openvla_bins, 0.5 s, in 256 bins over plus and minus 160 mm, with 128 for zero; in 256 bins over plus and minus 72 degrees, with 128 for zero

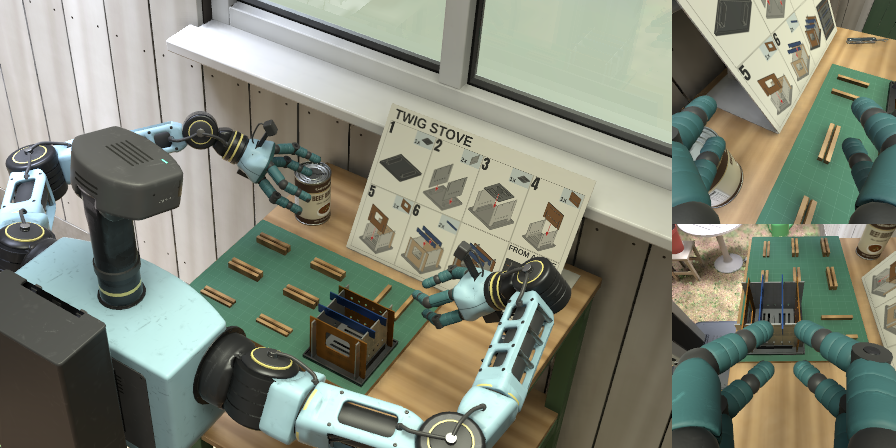R 152 121 1721, -69 13 71, 56 -54 63, 15, tips 19 -15 131, 19 16 131, -19 16 131, -19 -16 131. L -58 -77 2006, 87 44 21, -14 65 -75, 100, tips 19 58 131, 19 -58 131, -19 -58 131, -19 58 131. Base. Camera 1415, 2 -76 -65

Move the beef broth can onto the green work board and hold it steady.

128 128 128 128 128 128 33 128 128 128 128 128 128 128 128 128 128 128 128 114 88 172 127 121 118 228 128 128 128 128 128 128 128 128 128 128 128 128 128 128 128
